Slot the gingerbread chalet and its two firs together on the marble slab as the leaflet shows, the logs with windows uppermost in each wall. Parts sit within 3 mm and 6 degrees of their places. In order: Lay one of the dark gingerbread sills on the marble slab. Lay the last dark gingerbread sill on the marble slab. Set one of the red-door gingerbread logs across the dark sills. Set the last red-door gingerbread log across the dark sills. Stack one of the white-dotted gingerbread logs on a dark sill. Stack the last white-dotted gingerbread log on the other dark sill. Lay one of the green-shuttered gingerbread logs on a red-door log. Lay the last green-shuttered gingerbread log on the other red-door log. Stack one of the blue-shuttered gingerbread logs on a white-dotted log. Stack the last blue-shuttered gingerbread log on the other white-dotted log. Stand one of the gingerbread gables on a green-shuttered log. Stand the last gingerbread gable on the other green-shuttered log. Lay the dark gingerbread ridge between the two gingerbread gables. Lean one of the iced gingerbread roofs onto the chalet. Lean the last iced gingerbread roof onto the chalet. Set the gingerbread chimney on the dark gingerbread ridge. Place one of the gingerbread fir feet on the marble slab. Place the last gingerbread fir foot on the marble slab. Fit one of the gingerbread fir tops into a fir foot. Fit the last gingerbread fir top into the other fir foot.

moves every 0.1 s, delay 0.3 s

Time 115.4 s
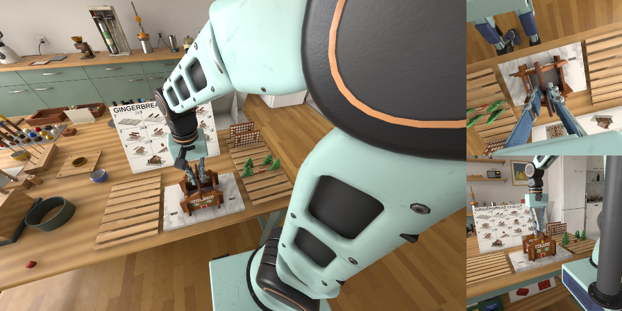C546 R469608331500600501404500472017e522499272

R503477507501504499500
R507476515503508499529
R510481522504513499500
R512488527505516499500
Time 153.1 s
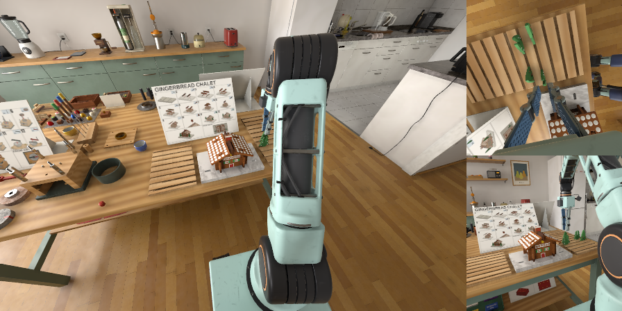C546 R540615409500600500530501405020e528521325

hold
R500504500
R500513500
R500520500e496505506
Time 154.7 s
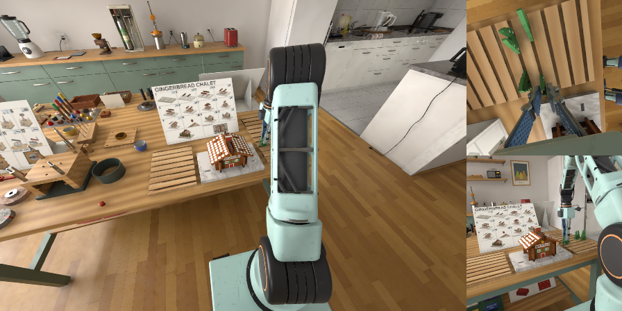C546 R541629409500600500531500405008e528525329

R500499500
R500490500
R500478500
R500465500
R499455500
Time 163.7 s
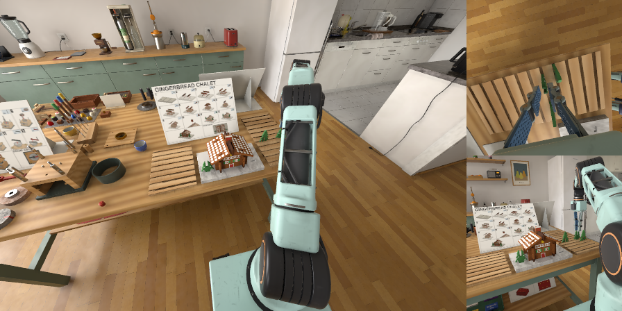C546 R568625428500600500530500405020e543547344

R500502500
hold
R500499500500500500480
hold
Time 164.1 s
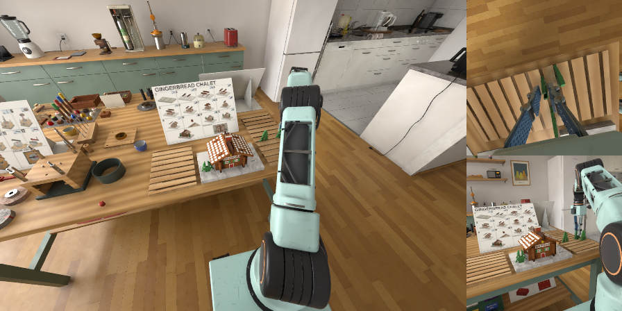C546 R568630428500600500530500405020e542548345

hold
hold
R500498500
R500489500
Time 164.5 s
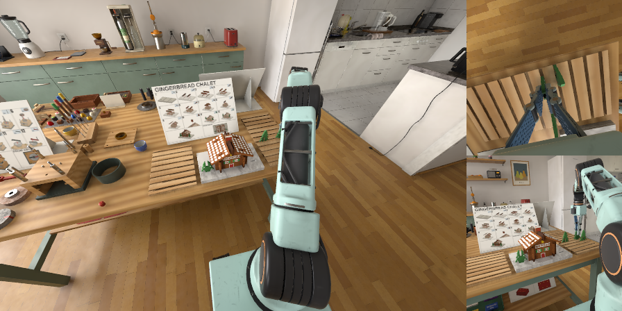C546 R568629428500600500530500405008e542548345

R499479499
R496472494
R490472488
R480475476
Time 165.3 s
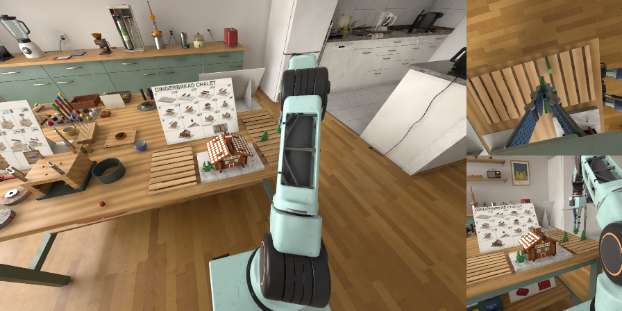C546 R560614418500600501530501404007e536531334

R464505456499501500500
R464508458
R464511459
R467514464
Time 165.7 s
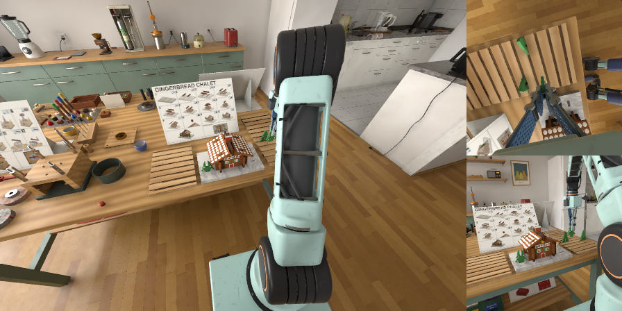C546 R544614399500600501529501404007e527515317

R471516470
R479516481
R487513491
R494508498
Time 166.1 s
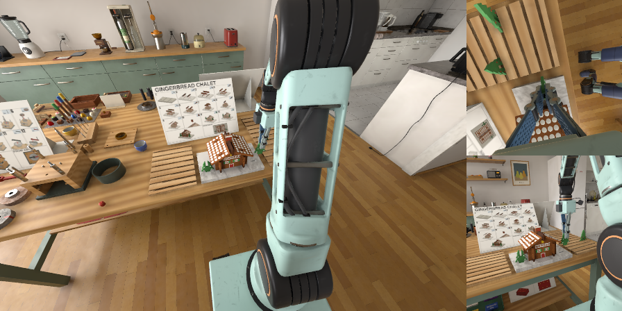C546 R530620383500600501528501404007e523508305

R499503500500501501500
hold
hold
R498501499
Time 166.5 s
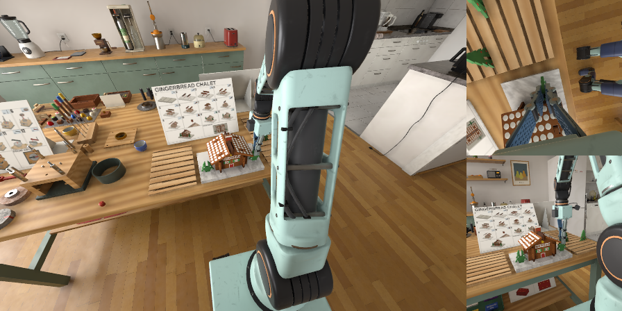C546 R526624381500600500528500404007e522508305

R497502498
R498502499
R499502500
R499504500
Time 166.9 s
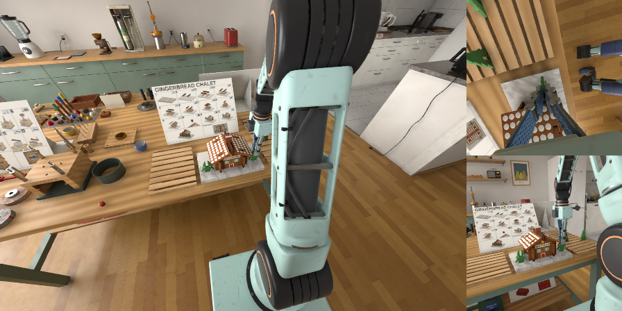C546 R526624380499600500528501404007e522508305

R500505500
R500505500
R500505500
hold
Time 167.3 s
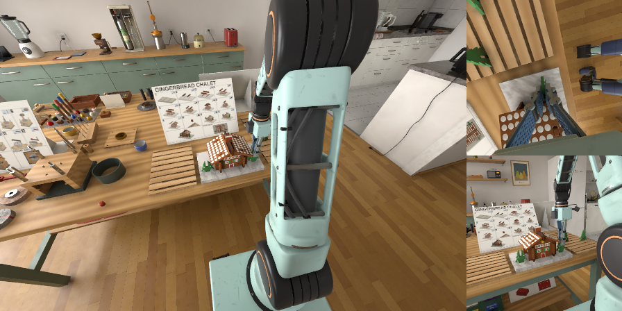C546 R525626380499600500528501404007e522508305

hold
R500501500500500500510
hold
hold
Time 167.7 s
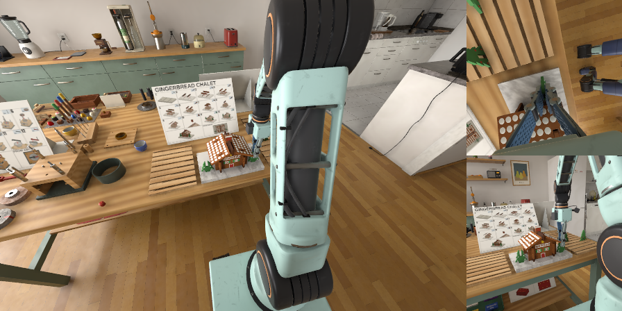C546 R525627380499600501528501404007e521509306

hold
R500498500
R500490500
R500481500
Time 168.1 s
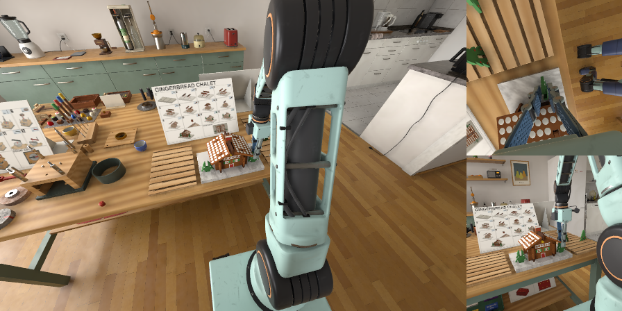C546 R525627380499600500528501404017e521509306

R501474500
R501472501500501500535
R503476506500507500500
R505482512499513500500
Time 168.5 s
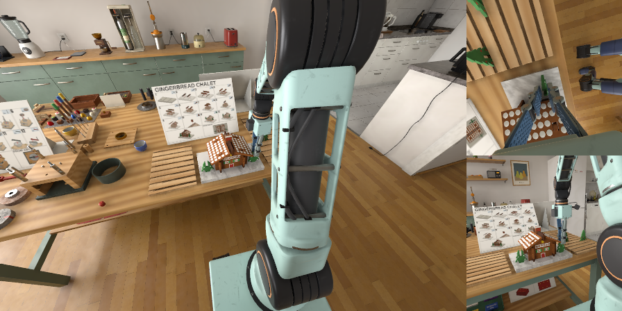C546 R525620380500600501528501404017e522507302

R507488516499516500500
R508492517500518500500
R508495517500518500500
R507496516500518500500e494507513
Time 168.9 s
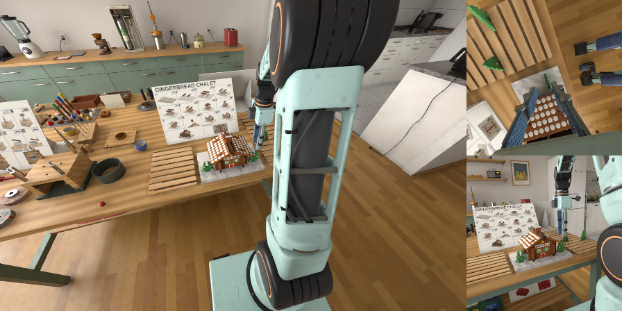C546 R527611384500600500511500401051e522507303

R507497516500518500500
R507497516500518500500
R508498516500518500500
R507498515500517500500
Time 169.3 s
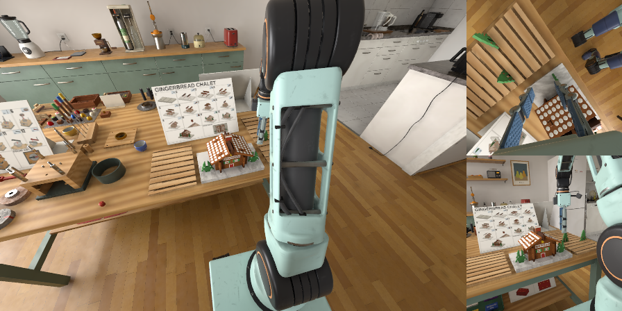C546 R531609392500600500483500401052e520510309

R507499515501517500500
R507499515501518500500
R507499515500518499500
R507500515500518500500
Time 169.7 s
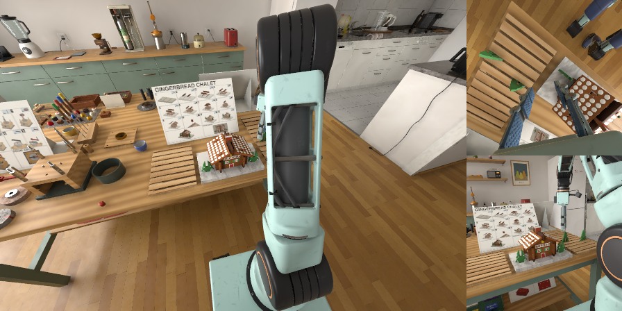C546 R534608399499600500458500409052e520514315

R507501515500518500500
R508501516500518500500
R506501516500517500500
R507501515501518500500
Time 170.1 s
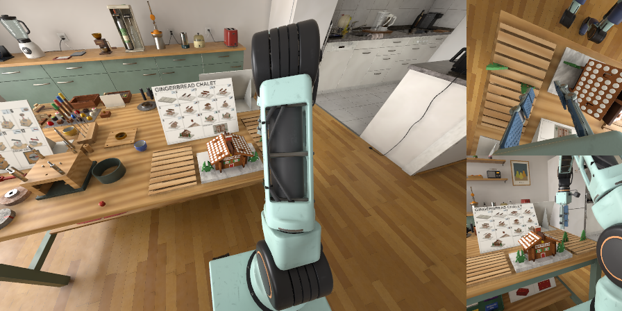C546 R537608405500600500434500425052e520519321

R508502516501518500500
R508504517500518500500
R508507517500518500500
R507509516500517500500
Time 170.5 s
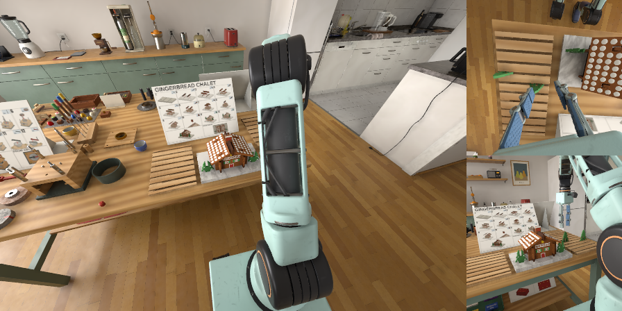C546 R540609412500600500416500446052e520524328

R505511511500512500500
R503512507501506500500
R501508503
hold
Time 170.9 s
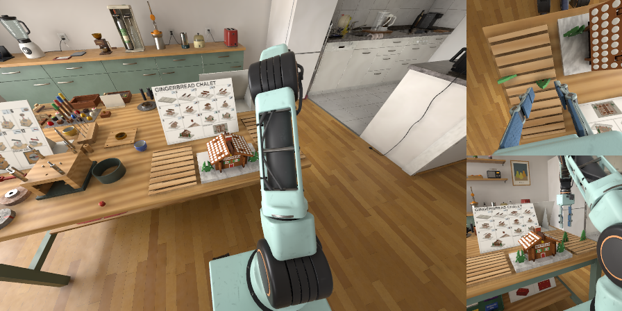C546 R543613419499600500405499467052e521531335

R500500500500500500500
hold
hold
R500510499
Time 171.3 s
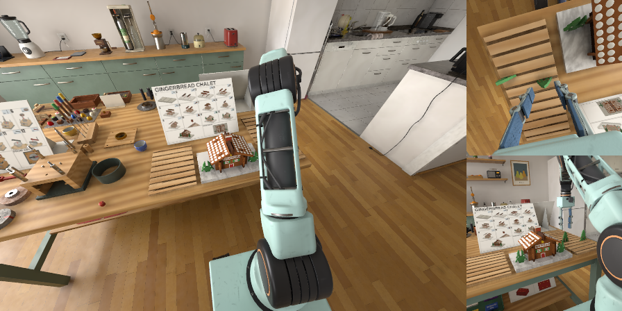C546 R543615420500600500405500469052e521532335

R500521500
R500527501
R500528500e495507505
R500523500
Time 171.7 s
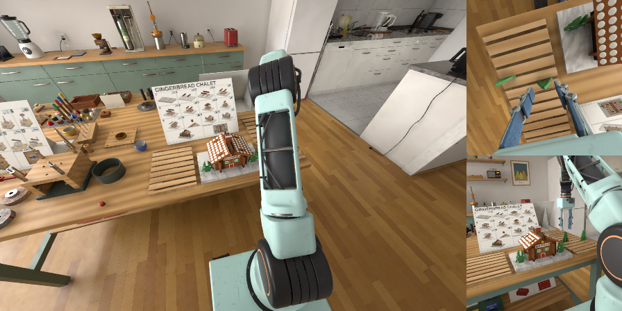C546 R544619420500600500405500469052e521533336

R500518500
R501509500
hold
hold
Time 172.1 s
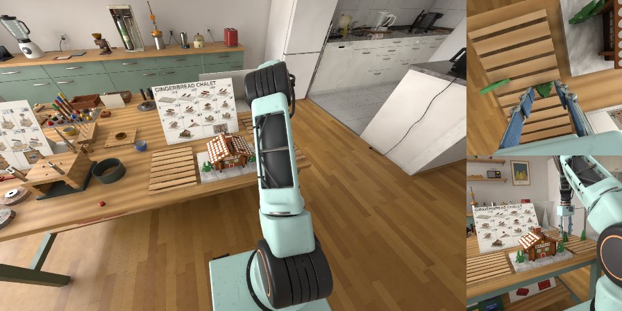C546 R544629420500600500405500469052e520536338

R500500500500500500460
R500500500500500500460
R500500500500500500460
R500500500500500500460
R500500500500501500465
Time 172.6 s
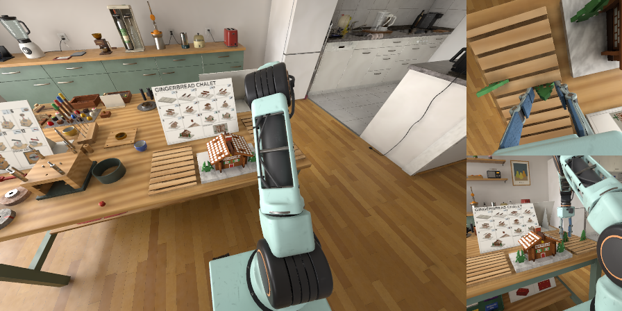C546 R544630419500600500405500469049e520536338

hold
R500498500
R500490500
R498479499
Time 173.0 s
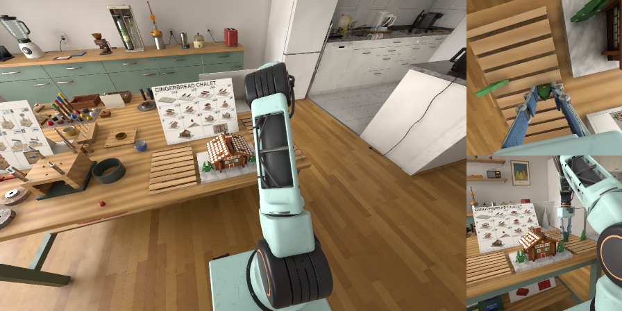C546 R544630419500600500405500470033e520536338

R493468494500504500500
R487460490500508499500
R479458485500511499500
R473461480499514500500
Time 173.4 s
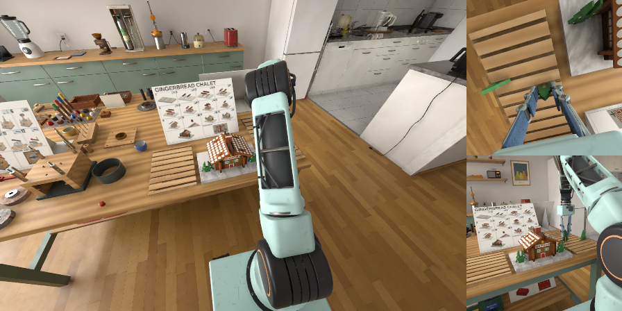C546 R543624419500600501404500471033e519532335

R471465478499517500500
R471470478499518500500
R471474478499518500500
R471476478499518500500
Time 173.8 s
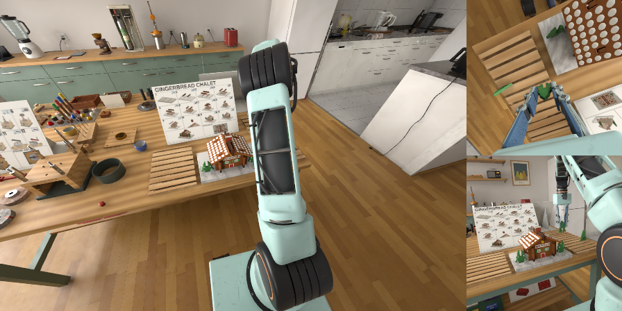C546 R535608413500600501401500487033e515524327

R472480479499518500500e486489478
R472482479499518500500
R471484479500518500500
R473485480500518500500
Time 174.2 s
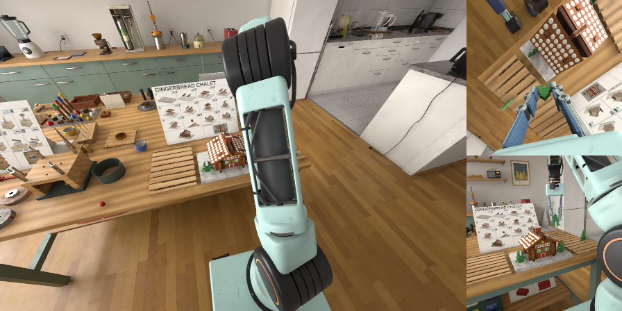C546 R520594402501600501402501518033e507515314

R473487480499518501500
R473489479499518501500
R472490479499518500500
R472492479499518500500
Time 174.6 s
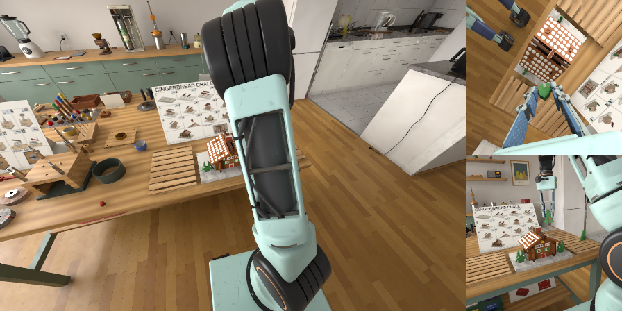C546 R508587393501600501410500544033e504511304

R472495479500518500500
R472496479500518500500
R471498479499518500500
R470503478499518500500
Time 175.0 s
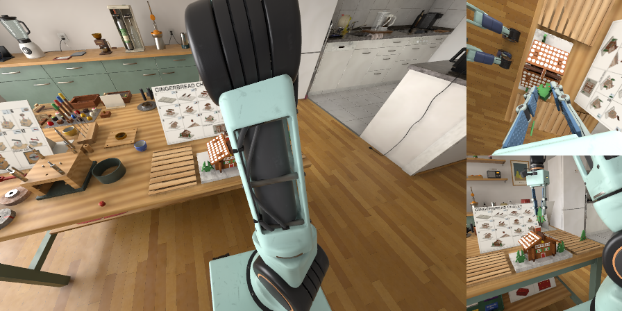C546 R496583383500600500426500567033e503507294

R471508478500518500500e494498484
R471514478500518500500
R472524479499517500500
R475534481499515500500
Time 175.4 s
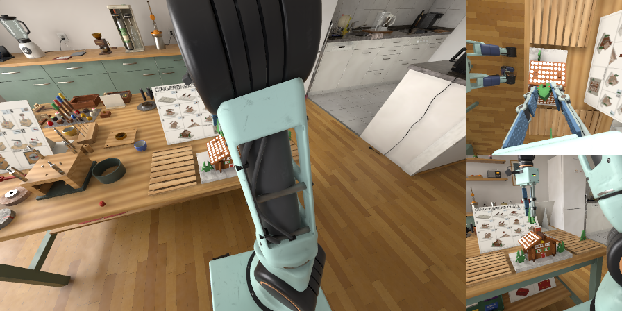C546 R483584374501600500447500585033e501506287

R482539487500510501500
R489540492500505501500
R496531497500502501500
R499520499
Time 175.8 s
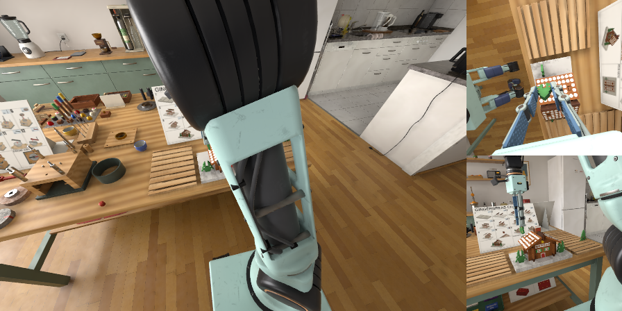C546 R472593366501600499467501595033e498506284

R500509500
R500503500
hold
hold
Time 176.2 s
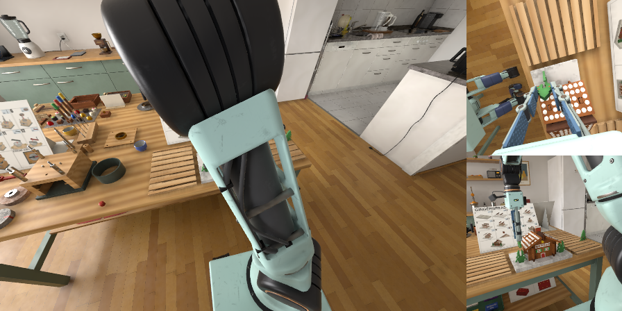C546 R470607363500600499472501596033e494508285

R500502501501500500500
R500505502502500500500
R501507501
R500509500
R500511500
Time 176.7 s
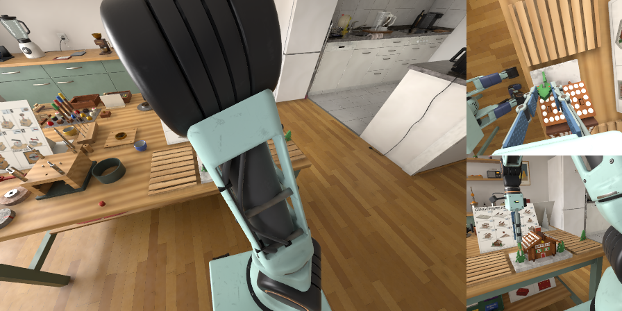C546 R469608364500600500472500596033e494508285

R500513500
R500512500
R500510500
R500506500
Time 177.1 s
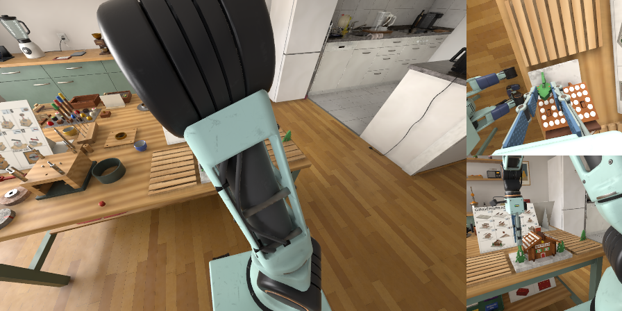C546 R470613364500600501472499596033e493508286

R500502500
hold
hold
R500501500
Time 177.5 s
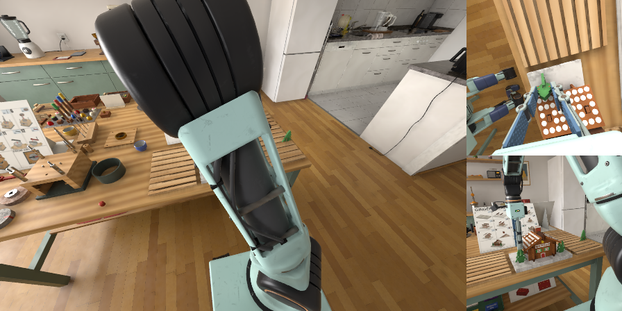C546 R470616364500600501472499596033e492509287

R500502500500500501500
R500504500
R500504500
R500504500
R500503500
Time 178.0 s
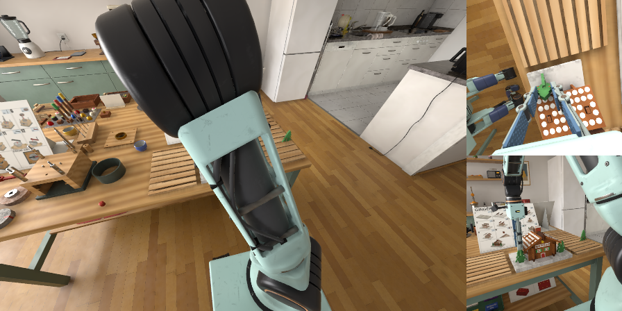C546 R470617364499600501472499596033e492509287

R500502500
hold
hold
R500507500
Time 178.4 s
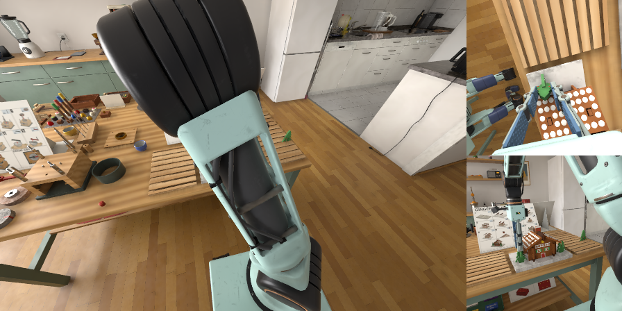C546 R470619364499600501472499596033e492509287

R500514500
R500515500
R500511500
R500508500
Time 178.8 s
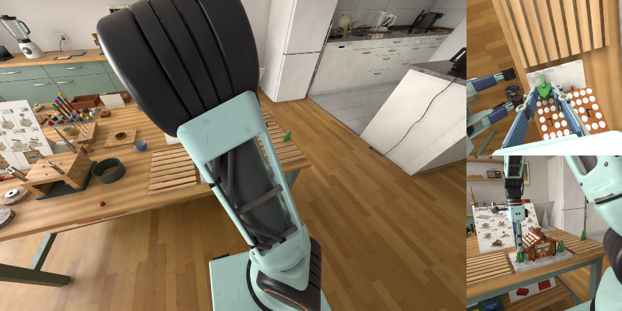C546 R470621364499600501472499596033e490510289

R500506500
hold
hold
R500501500500500500515
